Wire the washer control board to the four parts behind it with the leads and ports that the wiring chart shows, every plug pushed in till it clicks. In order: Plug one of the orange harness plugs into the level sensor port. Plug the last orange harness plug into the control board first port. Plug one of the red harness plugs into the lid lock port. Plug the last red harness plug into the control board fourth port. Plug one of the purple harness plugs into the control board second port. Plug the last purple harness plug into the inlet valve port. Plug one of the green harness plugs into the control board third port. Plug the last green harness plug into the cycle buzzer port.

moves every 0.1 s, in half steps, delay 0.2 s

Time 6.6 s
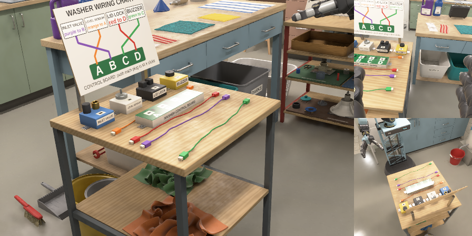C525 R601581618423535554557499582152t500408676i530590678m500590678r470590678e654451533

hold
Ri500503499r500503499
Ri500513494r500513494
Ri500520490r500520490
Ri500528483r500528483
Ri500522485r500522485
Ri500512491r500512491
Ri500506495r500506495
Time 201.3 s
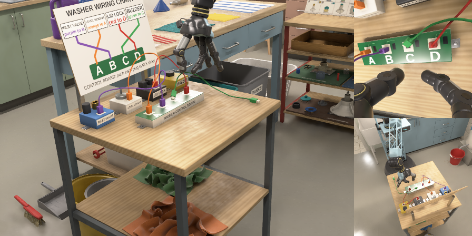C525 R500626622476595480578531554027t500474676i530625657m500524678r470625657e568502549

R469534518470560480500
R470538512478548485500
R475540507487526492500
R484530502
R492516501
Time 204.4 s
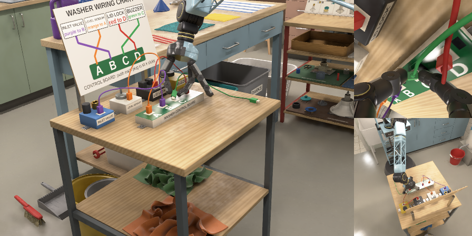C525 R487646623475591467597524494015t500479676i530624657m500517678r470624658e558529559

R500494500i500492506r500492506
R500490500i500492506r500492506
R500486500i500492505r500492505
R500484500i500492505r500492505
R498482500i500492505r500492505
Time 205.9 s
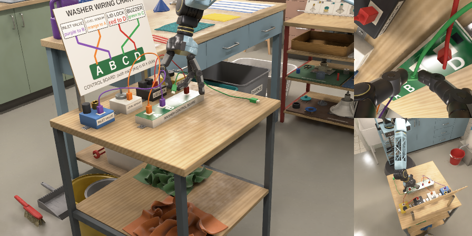C525 R487641623476594474597525501012t500481675i530601674m500516678r470597675e558522554

R500490486550470504500i500496501
R500496484548470504500
R502500484548470504500
R504504484548470504500
R504504484548472504500
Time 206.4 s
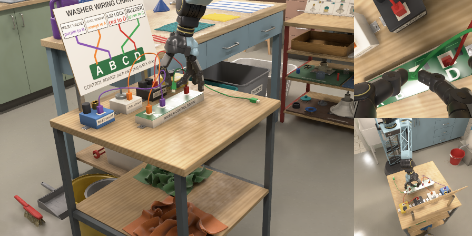C525 R487638621474596506591522536012t500481675i530595676m500516678r470595676e557506536

R506506487546472504500
R506510487544474504500
R507514489540476503500
R507512489532480502500
R505506493520488503500
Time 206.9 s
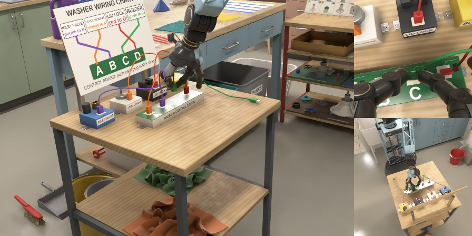C525 R487639618465587535577505564012t500481675i530595676m500516678r470595676e563496531

hold
R500500498
hold
hold
R500504498
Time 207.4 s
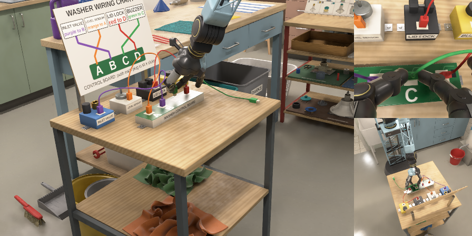C525 R488640617460580545570496571012t500481675i530595676m500516678r470595676e569493538

R499510496
R499514496
R498512498
R500510498
R500508500
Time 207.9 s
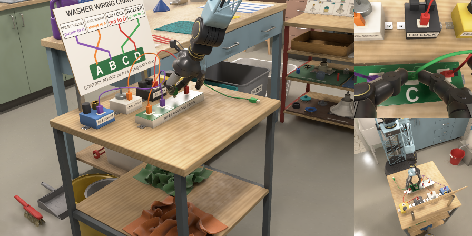C525 R488642616460580545570496571012t500481675i530595676m500516678r470595676e568494539

R500508500
R500506500
R502504500
hold
hold
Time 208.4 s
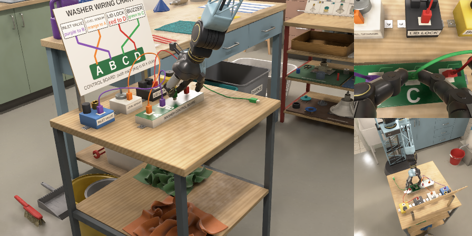C525 R488644616460580545570496571012t500481675i530595676m500516678r470595676e568495541

hold
R500504500t500518492m500471486
R500506500t500522490m500465482
R500508500t500523490m500464481
R500510500
R500510500t500523489
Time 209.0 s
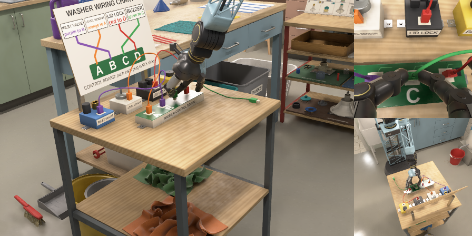C525 R488644616460580545570496571011t500482675i530595676m500516678r470595676e568496541

hold
hold
R500504498
R500502498
hold
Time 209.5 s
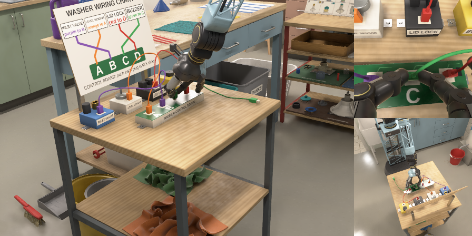C525 R488645616460580545570496571011t500482675i530595676m500516678r470595676e568496542

hold
Rt500512496m500480492
Rt500499500m500499500
Rm500501500
hold
Rt500500499
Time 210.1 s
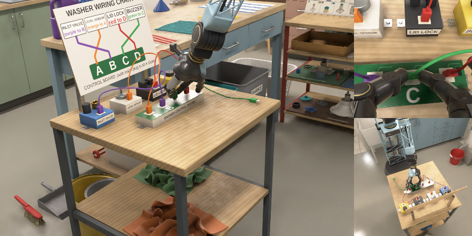C525 R488645616460580545570496571014t500480675i530595676m500518678r470595676e568496541

Rt500499500i500502499m500500499r500502499
Rt500496500m500503500
Rt500495500m500504500
Rt500496500
Rt500499500i500512494r500512494
R502500502501498496500i500515492r500517491
